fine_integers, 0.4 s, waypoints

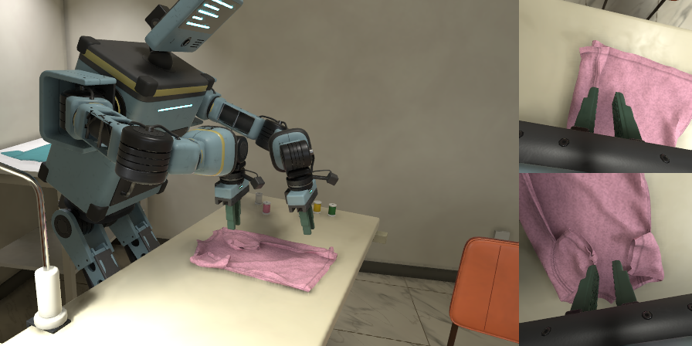R 399 -78 862, 4 9 -100, 0 -100 -9, 20. L 585 4 858, 21 15 -97, 1 -99 -15, 21. Base. Camera 857 -1044 1303, -36 89 -27, 92 39 5
39946,-7791,86199,-30533,-13,-635,1957,58541,399,85783,-29686,98,-3197,2051,0,0,0

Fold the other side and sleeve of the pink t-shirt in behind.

47379,-14332,89888,-32593,-126,-2179,1957,46858,5961,90109,-31266,-139,-1272,2051,-1,0,0
